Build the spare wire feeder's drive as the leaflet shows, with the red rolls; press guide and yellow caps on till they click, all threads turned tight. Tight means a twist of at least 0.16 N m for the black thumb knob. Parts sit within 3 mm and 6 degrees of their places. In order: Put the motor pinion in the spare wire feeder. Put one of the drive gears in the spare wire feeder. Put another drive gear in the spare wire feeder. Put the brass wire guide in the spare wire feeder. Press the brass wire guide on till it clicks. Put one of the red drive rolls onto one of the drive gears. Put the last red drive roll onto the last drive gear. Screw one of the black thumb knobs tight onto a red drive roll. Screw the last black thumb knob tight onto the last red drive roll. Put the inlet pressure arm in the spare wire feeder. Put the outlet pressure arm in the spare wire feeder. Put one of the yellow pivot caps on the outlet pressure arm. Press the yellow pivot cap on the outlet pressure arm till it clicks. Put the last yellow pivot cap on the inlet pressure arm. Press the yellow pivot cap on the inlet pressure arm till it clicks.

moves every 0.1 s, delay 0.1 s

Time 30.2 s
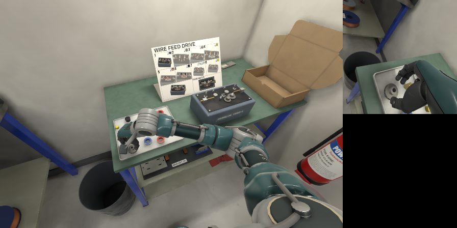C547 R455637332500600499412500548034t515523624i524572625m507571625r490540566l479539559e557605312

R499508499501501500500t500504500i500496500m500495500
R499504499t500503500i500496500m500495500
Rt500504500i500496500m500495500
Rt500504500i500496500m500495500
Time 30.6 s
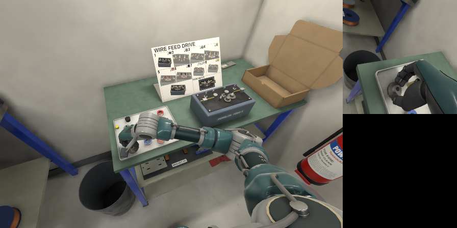C547 R454640332500600500413500549023t515528624i524567625m507565625r490540566l479539559e557607311

Rt500504500i500496500m500495500
Rt500504500i500496500m500494500
Rt500499500i500496500m500494500
Rt500499500i500496500m500500499
Ri500495500
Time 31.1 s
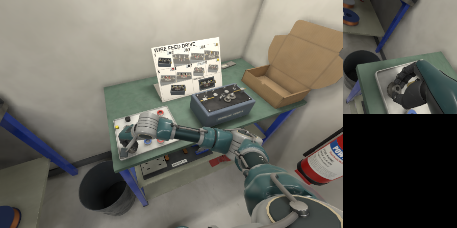C547 R454640332500600500413500549015t515531625i524562625m507560626r490540566l479539559e557607311

Ri500495500
Ri500497500
Rt501509498i499498499m499497499r500500499
Rt501514496i498497498m499494498r500500497l500500497
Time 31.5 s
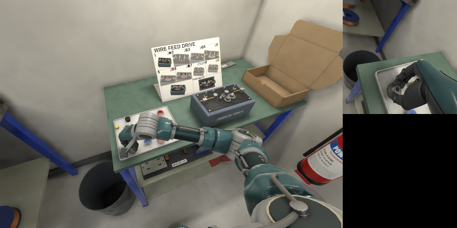C547 R454640332500600500413500549015t515529625i525558626m507560625r490540566l479539559e557607311

hold
Ri499494498r500500497
Ri499493498m500494498r500500497l501501498
Rl501501498
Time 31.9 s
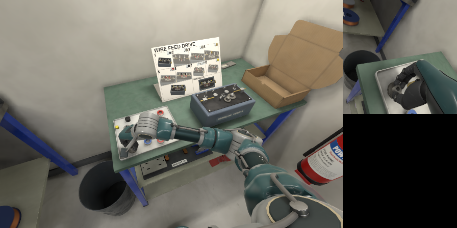C547 R454640332500600500413500549012t515532624i524559625m506559625r490540563l479539557e557607311

Rt501510497i499494498r500500497l501501498
Ri499495498m500495498l500500498
Rr500501497l500500498
Rt501509498l500500498
hold
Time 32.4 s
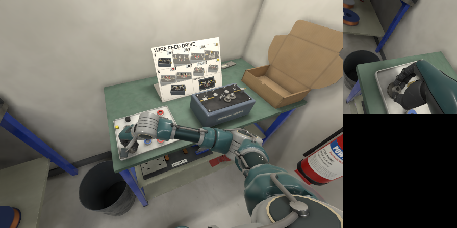C547 R454640332500600500413500549012t515532624i524558625m506559625r490541558l479540553e557607311

Rr499501498l500501499
R500498499
R504488501
R510477504500501500500i499496499m500496499r500502499l500501499
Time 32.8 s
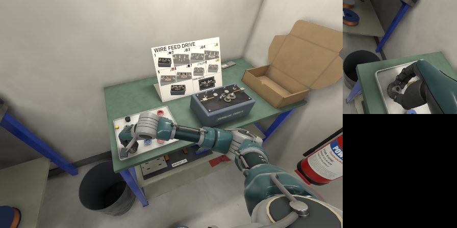C547 R455640332500600500413500549012t515532624i524558625m506559625r490542556l478541552e557607311

R522468510500503500500t501510497m500496498
R533466516500506500500
R541467520500507500500t501511497i499494498m500494497
R544469521500507499500t501512497
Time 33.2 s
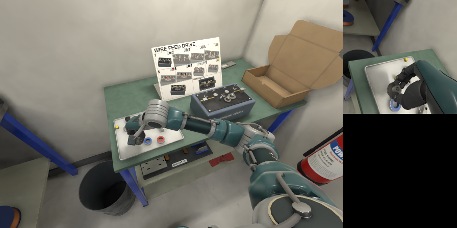C547 R465627337500600500416499554012t515532624i524558625m506559625r490543556l478542551e564601313

R544470522500507499500
R544470522500507500500i498494498
R544472522500507500500t501512496m499493497
R545472522500507499500
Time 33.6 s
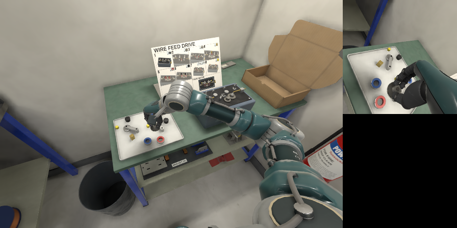C547 R483615346500600500421500561012t515532624i524558625m506559625r490543556l478542551e577592311

R545473522500507499500
R546475523500507500500
R548479524500508500500e531474483
R549483524500508500500
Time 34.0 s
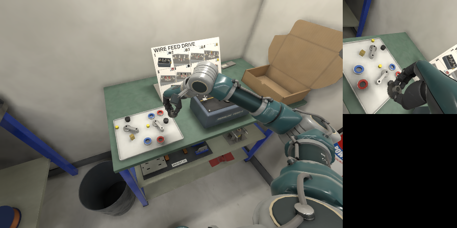C547 R502605355500600500428500569012t515532624i523558625m506559625r490543556l478542551e590582306

R550488524500507499500
R551493525500507499500
R552497525500507500500
R551499525500507500500
